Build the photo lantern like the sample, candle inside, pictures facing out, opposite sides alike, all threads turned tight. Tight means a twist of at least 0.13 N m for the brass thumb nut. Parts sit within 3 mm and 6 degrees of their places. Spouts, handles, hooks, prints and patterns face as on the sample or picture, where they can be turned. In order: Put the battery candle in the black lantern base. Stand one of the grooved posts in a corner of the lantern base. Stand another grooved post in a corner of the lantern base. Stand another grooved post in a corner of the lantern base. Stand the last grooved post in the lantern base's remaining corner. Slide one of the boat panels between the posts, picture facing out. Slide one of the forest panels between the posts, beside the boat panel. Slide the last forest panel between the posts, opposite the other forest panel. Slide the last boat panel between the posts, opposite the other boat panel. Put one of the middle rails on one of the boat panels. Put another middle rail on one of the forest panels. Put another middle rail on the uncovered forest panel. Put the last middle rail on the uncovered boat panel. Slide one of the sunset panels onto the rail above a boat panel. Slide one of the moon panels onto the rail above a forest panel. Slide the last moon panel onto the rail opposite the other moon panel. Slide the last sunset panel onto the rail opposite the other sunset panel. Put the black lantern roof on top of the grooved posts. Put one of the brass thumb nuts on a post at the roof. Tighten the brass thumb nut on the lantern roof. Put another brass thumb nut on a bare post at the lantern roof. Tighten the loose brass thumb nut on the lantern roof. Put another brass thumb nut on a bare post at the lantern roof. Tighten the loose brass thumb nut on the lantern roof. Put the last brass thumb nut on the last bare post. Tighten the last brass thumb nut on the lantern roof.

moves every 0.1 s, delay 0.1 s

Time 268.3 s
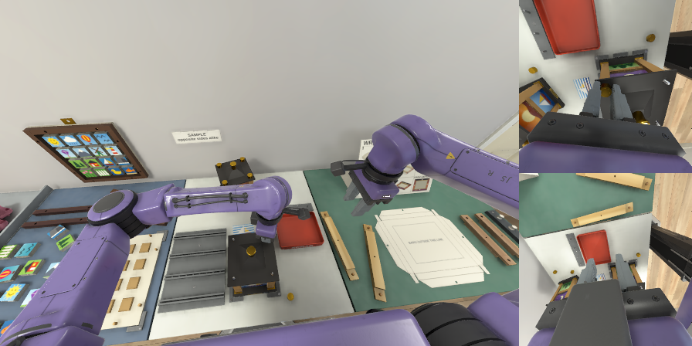C548 R563604312500600500510500401038e629564262 L506634304500600500473500404029e423589297

hold
L500500500500498500500
L499500500500486500500e500496501
L499500500500472500500
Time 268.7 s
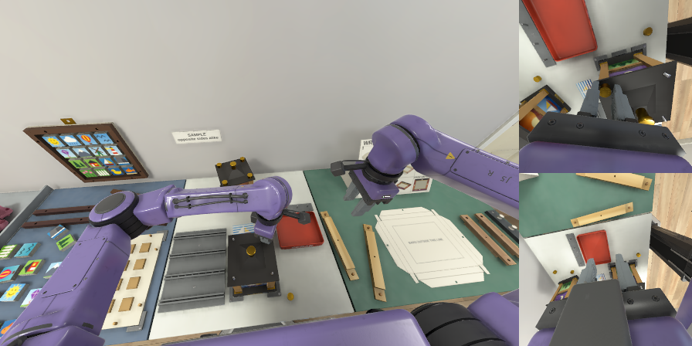C548 R563604312500600500510500401038e629564262 L506634304500600500467500406025e423590297

L500499500500455500500e497486502
L500499500500443500500
L500499500500436500500e497477502
L500500500500433500500
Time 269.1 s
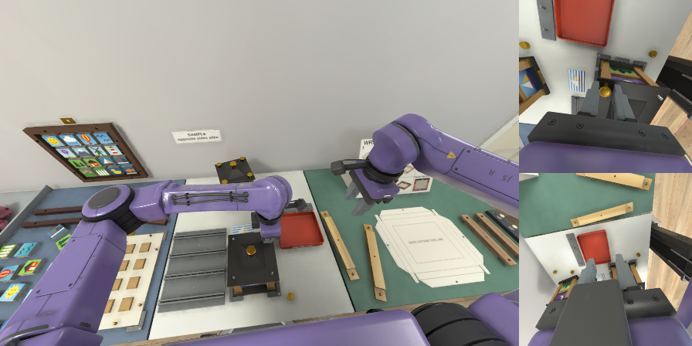C548 R563604312500600500510500401038e629563262 L506634304500600500519500402025e422585298

L500499500500433500500e499473502
L500500500500432500500
L500499500500433500500e502476500
L500500500500433500500
